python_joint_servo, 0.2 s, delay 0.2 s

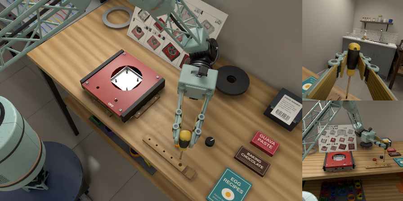R joints 84 54 92 -65 102 -30, -195 -726 203, -93 37 -7, 37 93 -1, 32. Torso joints 75. Base. Camera -534 -585 947, 54 -6 -84, -12 -99 0
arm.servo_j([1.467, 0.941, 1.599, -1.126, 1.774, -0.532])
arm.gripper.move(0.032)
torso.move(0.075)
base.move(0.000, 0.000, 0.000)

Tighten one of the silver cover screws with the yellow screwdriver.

arm.servo_j([1.467, 0.955, 1.627, -1.165, 1.747, -0.511])
arm.gripper.move(0.020)
